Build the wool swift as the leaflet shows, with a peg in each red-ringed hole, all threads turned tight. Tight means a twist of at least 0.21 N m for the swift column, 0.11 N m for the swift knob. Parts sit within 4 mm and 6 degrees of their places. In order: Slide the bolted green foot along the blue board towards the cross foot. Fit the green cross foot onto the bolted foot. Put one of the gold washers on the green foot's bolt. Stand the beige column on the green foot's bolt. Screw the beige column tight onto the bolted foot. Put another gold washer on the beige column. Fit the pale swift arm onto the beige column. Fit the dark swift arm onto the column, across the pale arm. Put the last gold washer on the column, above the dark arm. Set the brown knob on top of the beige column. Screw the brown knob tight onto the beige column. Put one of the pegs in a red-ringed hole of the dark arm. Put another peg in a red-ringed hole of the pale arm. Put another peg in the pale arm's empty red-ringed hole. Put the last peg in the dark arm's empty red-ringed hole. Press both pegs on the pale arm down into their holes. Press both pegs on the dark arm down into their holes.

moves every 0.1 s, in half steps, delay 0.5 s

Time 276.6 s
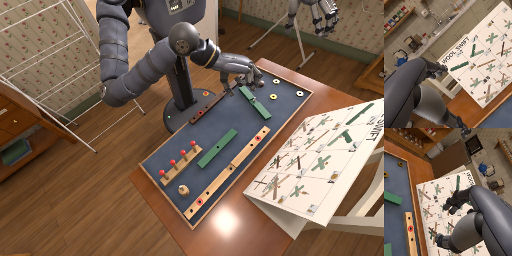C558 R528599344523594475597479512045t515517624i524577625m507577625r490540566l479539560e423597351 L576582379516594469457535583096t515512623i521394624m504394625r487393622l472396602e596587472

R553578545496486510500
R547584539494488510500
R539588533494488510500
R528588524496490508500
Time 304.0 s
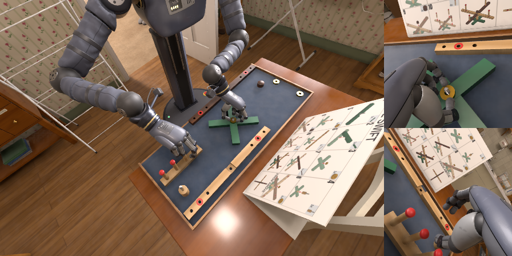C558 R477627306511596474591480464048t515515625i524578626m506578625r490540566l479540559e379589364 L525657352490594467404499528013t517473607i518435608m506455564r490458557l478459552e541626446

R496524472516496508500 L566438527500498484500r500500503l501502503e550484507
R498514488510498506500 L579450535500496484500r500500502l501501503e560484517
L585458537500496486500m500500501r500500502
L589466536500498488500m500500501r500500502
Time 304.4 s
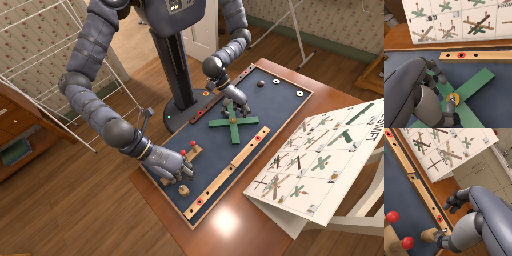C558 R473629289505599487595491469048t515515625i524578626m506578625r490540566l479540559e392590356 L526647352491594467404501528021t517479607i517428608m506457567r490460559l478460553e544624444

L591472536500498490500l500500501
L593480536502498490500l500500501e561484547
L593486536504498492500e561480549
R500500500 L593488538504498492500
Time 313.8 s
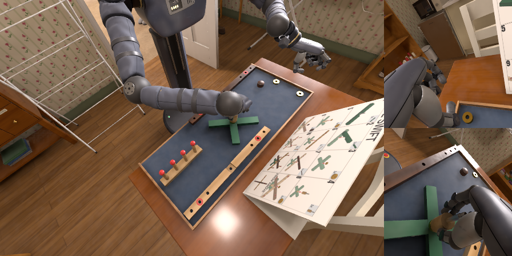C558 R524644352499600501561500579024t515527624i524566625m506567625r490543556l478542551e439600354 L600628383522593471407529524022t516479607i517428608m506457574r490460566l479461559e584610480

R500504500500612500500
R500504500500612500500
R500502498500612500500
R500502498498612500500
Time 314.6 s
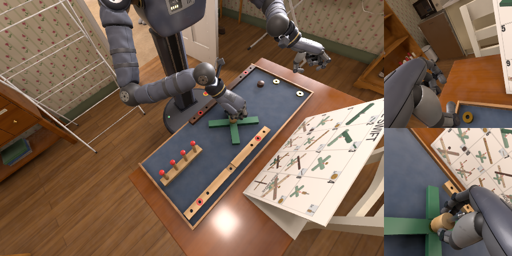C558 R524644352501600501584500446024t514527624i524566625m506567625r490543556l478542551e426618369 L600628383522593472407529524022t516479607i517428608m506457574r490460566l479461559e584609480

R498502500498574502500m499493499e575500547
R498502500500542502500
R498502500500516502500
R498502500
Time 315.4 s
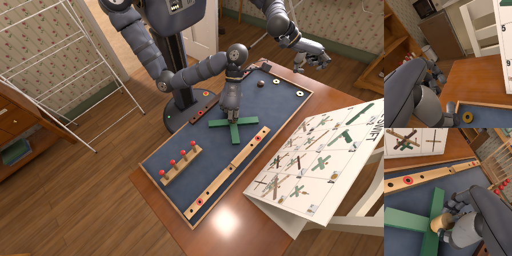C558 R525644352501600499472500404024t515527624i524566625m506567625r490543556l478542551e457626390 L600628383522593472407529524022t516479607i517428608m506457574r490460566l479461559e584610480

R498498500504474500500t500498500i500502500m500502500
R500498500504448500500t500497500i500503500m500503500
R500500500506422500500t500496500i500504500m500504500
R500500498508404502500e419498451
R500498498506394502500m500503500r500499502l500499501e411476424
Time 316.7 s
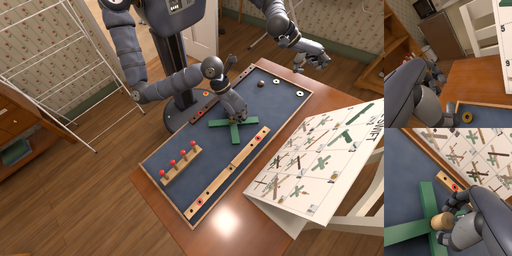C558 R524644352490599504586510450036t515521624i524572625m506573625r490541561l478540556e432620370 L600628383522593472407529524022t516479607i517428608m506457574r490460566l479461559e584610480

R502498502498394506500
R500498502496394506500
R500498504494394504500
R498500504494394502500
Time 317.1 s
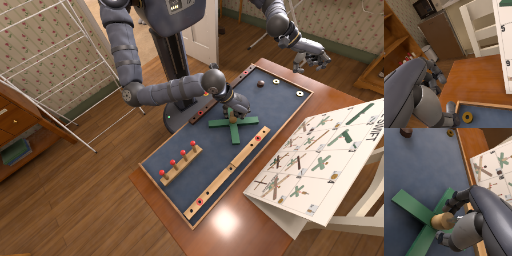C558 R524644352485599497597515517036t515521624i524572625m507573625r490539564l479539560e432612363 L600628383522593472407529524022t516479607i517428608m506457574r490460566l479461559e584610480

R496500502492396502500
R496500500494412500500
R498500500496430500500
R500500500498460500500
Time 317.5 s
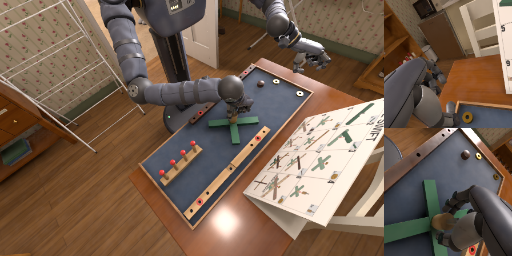C558 R524644352488598483555520581036t515521624i524572625m507573625r490540566l479539560e443603357 L600628383522593472407529524022t516479607i517428608m506457574r490460566l479461559e584610480

R500498500498486500500
hold
hold
Rt500503500i500497500m500496500
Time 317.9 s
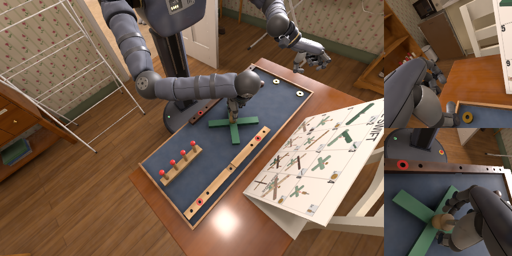C558 R524644352503597475489525596036t515521624i524572625m507573625r490540566l479539560e453597356 L600628383522593472407529524022t516479607i517428608m506457574r490460566l479461559e584610480

R498500498t500504500i500495500m500495500
Rt500504500m500495500
Rt499503500i500495500m500499500
R500502500t499500500i500499500m500499499
R500502500500506500500t500505499i500497499m500496499r500500499l500500499
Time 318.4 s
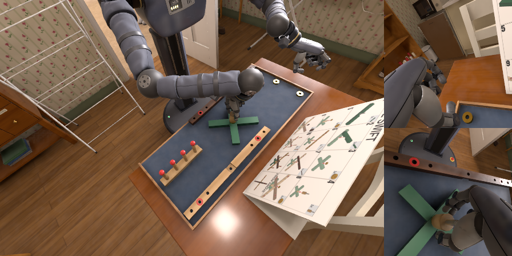C558 R524644352506597475478526594036t515521624i524572625m507573625r490540566l479539560e455595356 L600628383522593472407529524022t516479607i517428608m506457574r490460566l479461559e584610480

R500504500500530500500t501511497i499495498m499494498r500500497l500500497
R502504498500558498500t502514497i499494499m499493498l501500497
R504502498500586498500i499495499r500500497
R504502498500606500500i499494499m500493498r500500497l501501497
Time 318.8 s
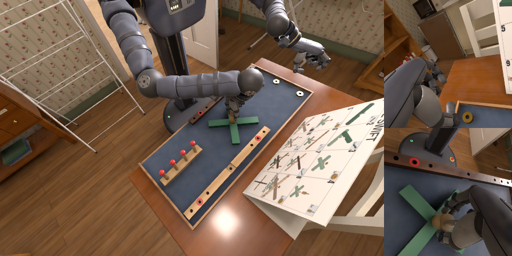C558 R524644352506597475478526594029t515524624i524568626m507570625r490540566l479539560e455595356 L600628383522593472407529524022t516479607i517428608m506457574r490460566l479461559e584610480

R504502496500616500500
R504502496500618500500r500500497l500500498
R502502494498616500500r500501497l500500498
R500502494498616500500
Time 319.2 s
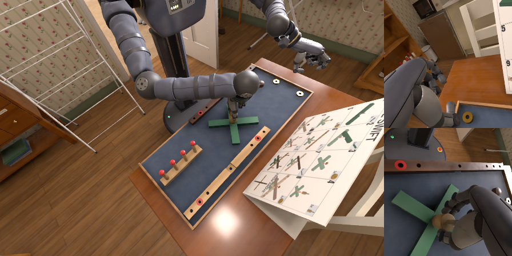C558 R524644352496597474516526595027t515526624i524567625m506568625r490540563l479539557e451599356 L600628383522593471407529524022t516479607i517428608m506457574r490460566l479461559e584610480

R500502494500616500500
R500502494500616500500i499493498r499501498l500501498
R498502494498616500500
R496502494498616502500
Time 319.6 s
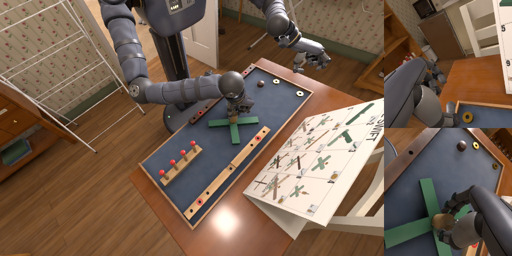C558 R524644352477597487583526549027t515526624i524567625m506568625r491540559l479539554e441606359 L600628383522593472407529524022t516479607i517428608m506457574r490460566l479461559e584610480

R496502496500616502500r500502499l500501499
R496502496500616500500
R494502498500616500500e541516529
R494502500502616502500e538488497
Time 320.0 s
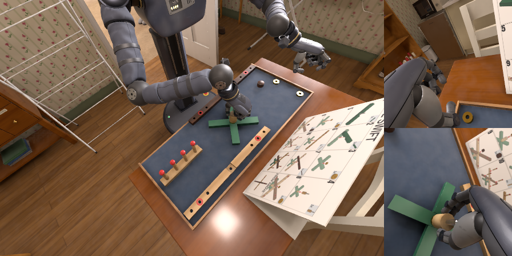C558 R525644352475597506594526479027t516526624i524567625m506568625r490541557l479540552e438611362 L600628383522593472407529524022t516479607i517428608m506457574r490460566l479461559e584610480

R496502500502616502500e536464471
R496502500500612502500e535450461
R496502502500600502500e529432449
R496502502500588500500e523422446
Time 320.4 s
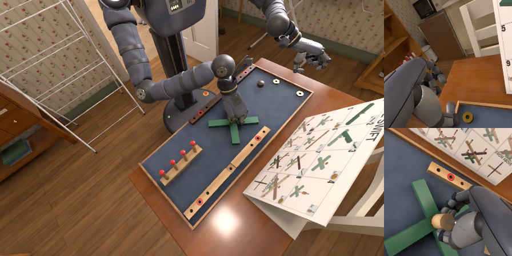C558 R524644352489597523544525414027t516526624i524567625m506568625r490543556l478541551e442617369 L600628383522593472407529524022t516479607i517428608m506457574r490460566l479461559e584610480

R496502502502582500500e523430458
R496502502502576500500e524448476
R498502502502564500500e520466488
R500502502500538500500t500514497i499494499
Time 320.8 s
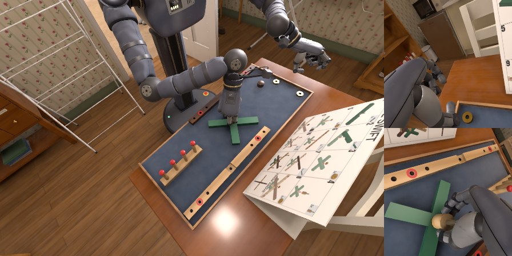C558 R524644352509597524465525410027t516526624i524567625m506568625r490543556l478541551e449611366 L600628383522593472407529524022t516479607i517428608m506457574r490460566l479461559e584610480

hold
R500502500
hold
Rt501510498i499496499m500496499
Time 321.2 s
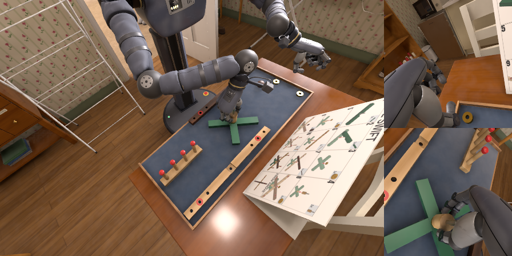C558 R524644352521597514421525445027t516525624i524567625m506568625r490543556l478541551e455597357 L600628383522593472407529524022t516479607i517428608m506457574r490460566l479461559e584610480

R500500500t500503500i500499500m500499500
R500500500502492498500t500499500i500501500m500501500e496490492
R502500500502468498500t500498500i500503500m500503500e490468478
R502498500500440498500t500497500i500504500m500504500
R502498498500412498500i500503500e470468475
R504498498500392500500i500503500m500502500r500499502l500499501
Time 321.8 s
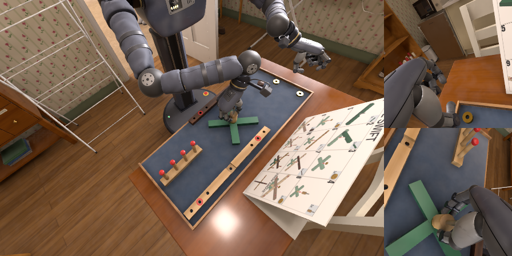C558 R524644352522597512415525454027t515525624i524566625m506567625r490543556l478541551e456595356 L600628383522593472407529524022t516479607i517428608m506457574r490460566l479461559e584609480

R504498498500384500500r500498504l500499503
R504500500500384500500m500501500r500497505l501498506
R504500500500384500500r500499506
R504500502500384500500
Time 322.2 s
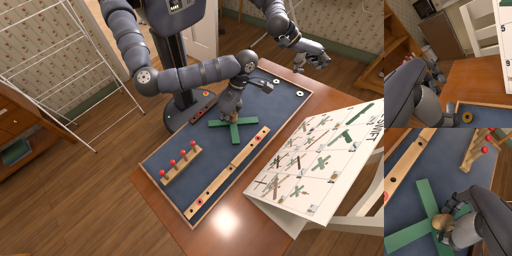C558 R524644352519597517428526435032t515522625i524570625m506570625r490543556l478541551e454590353 L600628383522593472407529524022t516479607i517428608m506457574r490460566l479461559e584610480

R504498504500386498500r500500504l500500502
R504498502500386498500r500500502l500500502e468478489
R502500504500390500500r500500502
R502500504502394500500r500500501l500500502
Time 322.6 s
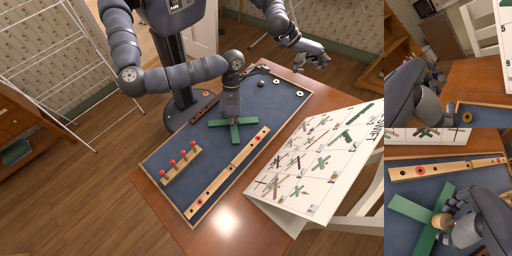C558 R524644352500597526500526403036t515521625i524572625m506572625r490541560l478540554e445584348 L600628383522593472407529524022t516479607i517428608m506457574r490460566l479461559e584609480

R500500504502396500500
R500498502500398498500
R500498502500400498500e516492500
R500500504500400500500
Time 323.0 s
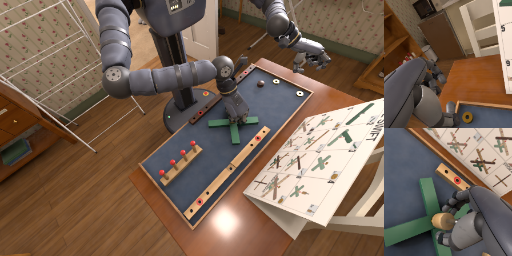C558 R524644352480597516574526438037t515521625i524572625m506573625r490540565l478539558e437580345 L600628383522593472407529524022t516479607i517428608m506457574r490460566l479461559e584609480

R498500504500396500500
R498500504500390500500
R496500502500386500500
R496500502500384500500e552496511
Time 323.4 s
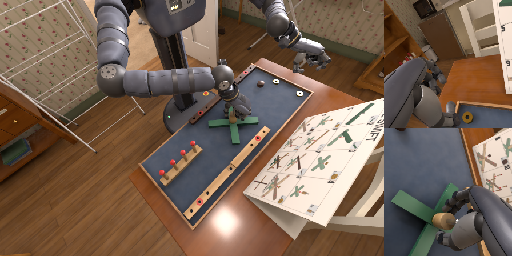C558 R524644352474596495595526517037t515521625i524572625m506573625r490540566l478539560e437577344 L600628383522593472407529524022t516479607i517428608m506457574r490460566l479461559e584609480

R496500500500390500500
R496500500500408500500
R498500500500436500500
R498500498500468500500
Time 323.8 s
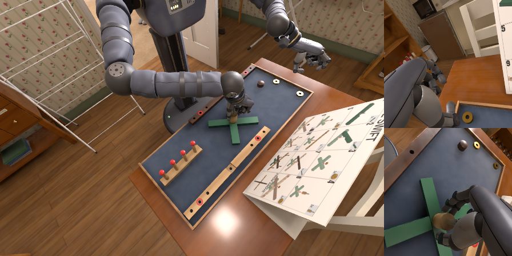C558 R524644352483596480563526573037t515521625i524572625m506573625r490540566l478539560e443578345 L600628383522593472407529524022t516479607i517428608m506457574r490460566l479461559e584609480

hold
hold
hold
R500498500t500506500i500495500m500495500
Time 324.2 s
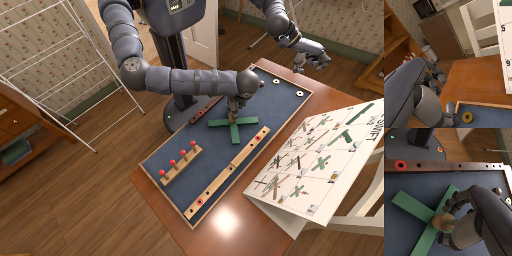C558 R524644352502597474492526596037t515521625i524572625m506573625r490540566l478539560e453577348 L600628383522593472407529524022t516479607i517428608m506457574r490460566l479461559e584610480

R500496500
Rt500506500i500495500m500495500
R500500500t500501500i499500500m500499500
Rt500506498i499498499m500497499l501500499
R500502500500504500500t501512497i499495499m500495498r500500497l501500497
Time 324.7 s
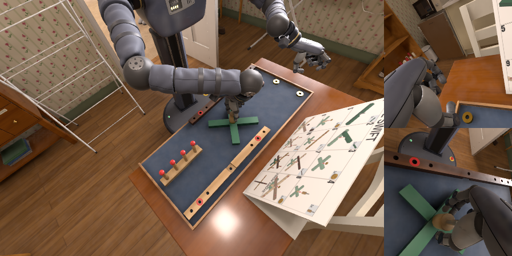C558 R524644352506597475478526594037t515521625i524572625m506573625r490540566l478539560e454577348 L600628383522593472407529524022t516479607i517428608m506457574r490460566l479461559e584610480

R502502500500528500500t501515496i499493498m500493497e490498496
R502502500500558500500r500500497l501500497
R504502500498586500500m500493498r500500497l501500497
R504502500498606500500e450502487
R504502498500614498500r500500497l500500498
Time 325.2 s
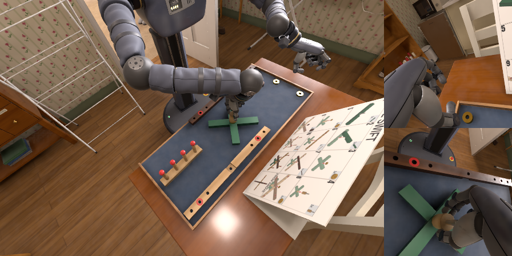C558 R524644352506597475479526594029t515525625i523569625m506569626r490540566l478539560e455577348 L600628383522593472407529524022t516479607i517428608m506457574r490460566l479461559e584610480

R504502496500614498500t502515496r500500497l500500498
R504502496500610500500
R502502496500604500500r500501498l500501498e468488493
R502502496500602500500e474498496
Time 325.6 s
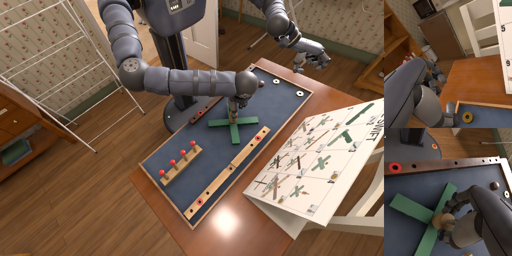C558 R524644352495596474517526595027t515527624i523568625m506569625r490540562l479539556e450578347 L600628383522593472407529524022t516479607i517428608m506457574r490460566l479461559e584610480

R500502496500602500500
R500502496500602500500r499501499l500501499
R498502496500604502500
R498502496500606502500
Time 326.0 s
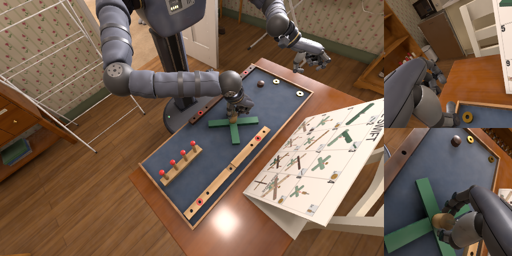C558 R524644352477597488587526543027t515527624i523568625m506569625r491540558l479539553e438577344 L600628383522593472407529524022t516479607i517428608m506457574r490460566l479461559e584610480

R498502496500612502500r500501499l500501500
R496502496500616500500e532520511
R496502498500616500500
R496502498500616502500
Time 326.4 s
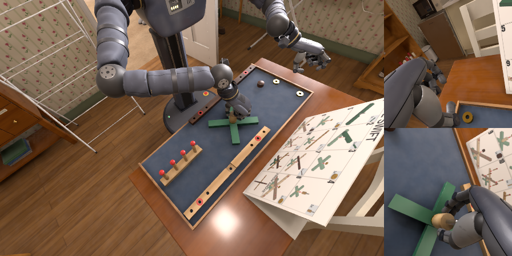C558 R524644352475597505595526480027t515527624i523568625m506569625r490541557l479540552e435578344 L600628383522593472407529524022t516479607i517428608m506457574r490460566l479461559e584610480

R494502498502616502500e548526519
R494502500502616500500
R496502502500616500500e548514519
R496502502500610502500e546496513
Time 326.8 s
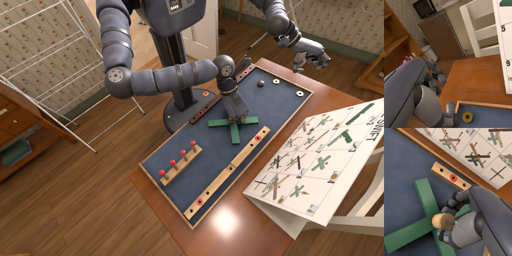C558 R524644352490597523540525412027t515527624i523568625m506569625r490542556l478542551e441584347 L600628383522593472407529524022t516479607i517428608m506457574r490460566l479461559e584609480

R496502502500592502500
R498502502500568500500
R498502502502536500500
hold
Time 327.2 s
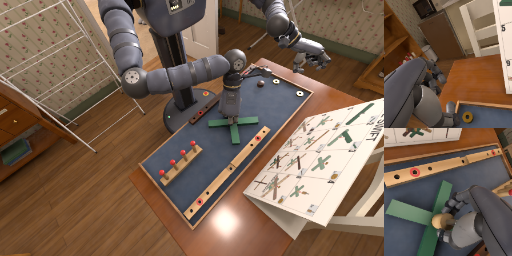C558 R524644352509597525469526409027t515526624i523568625m506569625r490542556l478542551e448588350 L600628383522593472407529524022t516479607i517428608m506457574r490460566l479461559e584610480

hold
R498500500t500513497i500495499
R500498500500494498500t500506499i500498500m500497499
R500498500500472498500t500499500i500501500m500501500e490486490
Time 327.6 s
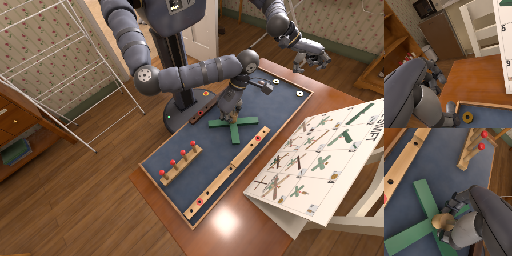C558 R524644352522597513418525449027t515526624i523568625m506569625r490542556l478542551e456590353 L600628383522593472407529524022t516479607i517428608m506457574r490460566l479461559e584610480

R500498498500442498500t500498500i499502500m500502500
R502500498500414500500t499497500i500503500m500503500
R504500498500394500500m500503500e464468475
R504498498500386500500i500501500
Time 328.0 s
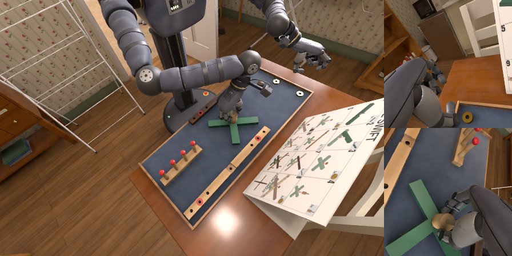C558 R524644352522597512415525454027t515526624i524568625m506568625r490542556l478542551e457590354 L600628383522593472407529524022t516479607i517428608m506457574r490460566l479461559e584610480

R504498498500386500500t500498500r500498503l500500502
R504500500500386500500i500501500r500498506l501498505e454472481
R504500502500386500500r500500505l500499503
R504498504502386500500r500500503l501498505
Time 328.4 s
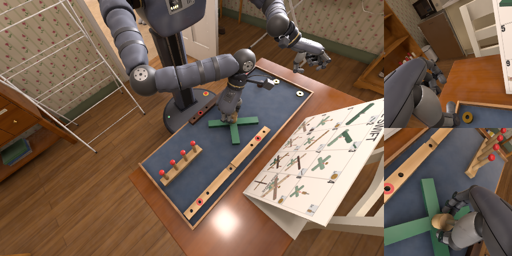C558 R524644352516597520440526424032t516524625i523570625m506570625r490542556l478542551e453587351 L600628383522593472407529524022t516479607i517428608m506457574r490460566l479461559e584609480

R502500504502386500500r500500502e464478489
R502500504500388498500r500500502
R502500504500390498500r500500502l500500502e486474492
R502498502500394500500r500500502
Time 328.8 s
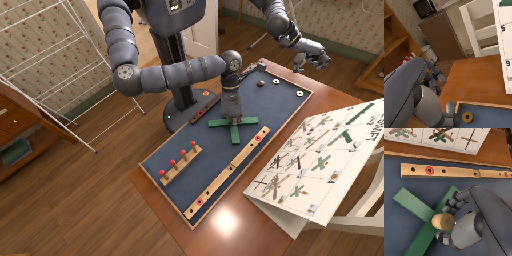C558 R524644352492597524528526407036t515522624i523572625m506572625r490540560l478541555e442579345 L600628383522593472407529524022t516479607i517428608m506457574r490460566l479461559e584609480

R500498502500400500500r500500502
R500500504502400500500
R498500504502400500500e520504504
R498500502500398498500
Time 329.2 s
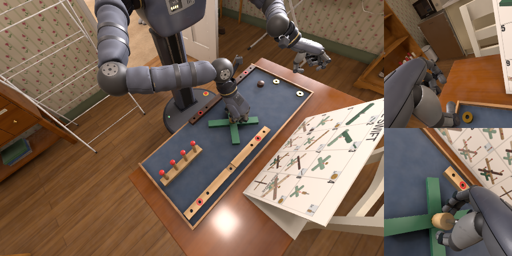C558 R524644352477596513583526451036t515521624i524572625m506572625r490541563l479539558e437576344 L600628383522593472407529524022t516479607i517428608m506457574r490460566l479461559e584610480

R498500502500392498500
R496500504500386500500
R496500502500384500500e554498511
R496500500500392500500
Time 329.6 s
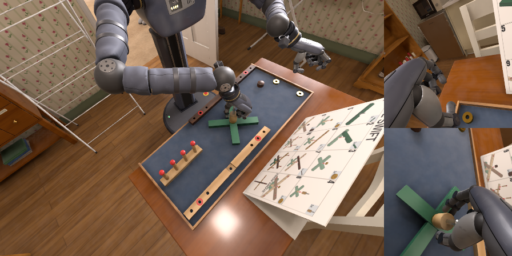C558 R524644352474596494594527523036t515521624i524572625m506572625r490541565l479539559e438573343 L600628383522593472407529524022t516479607i517428608m506457574r490460566l479461559e584610480

R498498500500410500500
R498498500500436500500
R498500500498468500500
hold
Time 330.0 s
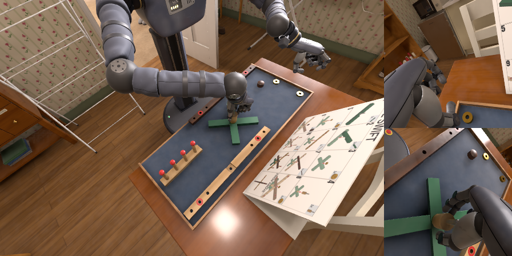C558 R524644352487597478549526583036t515521624i524572625m506572625r490541566l479539560e445575345 L600628383522593472407529524022t516479607i517428608m506457574r490460566l479461559e584609480

hold
R500500500500500500500
hold
hold
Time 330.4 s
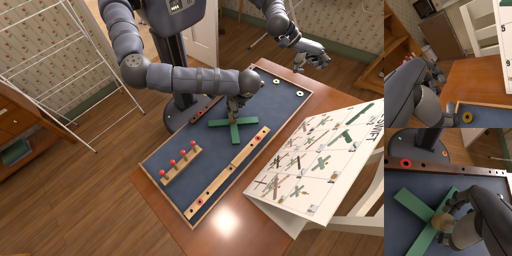C558 R524644352504597475486526596036t515521624i524572625m506572625r490541566l479539560e454575347 L600628383522593472407529524022t516479607i517428608m506457574r490460566l479461559e584610480

R500500498t500505500i500494500m500495500
R498500498i500491500
Rt500505500i500496500m500495500
Rt500501500i499500500m500499500
Rt500506498i499498499m500498499l500500499
R500502498502506500500t501512497i499495499m500495498r500500497l500500497
R502502500502530500500t501510498l501500497
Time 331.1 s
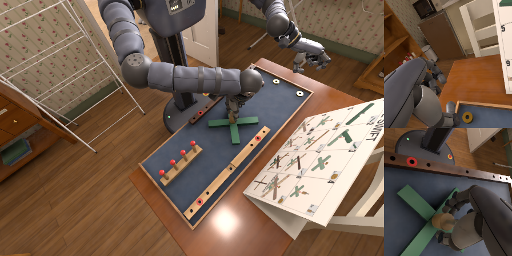C558 R524644352505597474482526595030t515524625i524569625m506570625r490541566l479539560e454575347 L600628383522593472407529524022t516479607i517428608m506457574r490460566l479461559e584610480

R502502500500558500500i500495499r500500497e478500492
R504504500498584500500i500495499r500500497l501501498
R504502498500604500500t502511498l501501498
R504502496500612500500t502512497i499494498m499494498r500500497l500500498e448496487
R502504496500612500500t502513497m499493498r500500497l500500498
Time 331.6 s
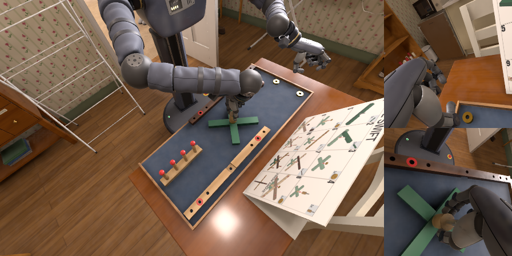C558 R524644352505597475484526595028t515526624i523568625m506569625r490541565l478539558e454575347 L600628383522593472407529524022t516479607i517428608m506457574r490460566l479461559e584610480

R502502496500608500500l500500498
R502502494500602500500r500501497l500501498
R500502494498600500500l500501498
R500502496498600500500
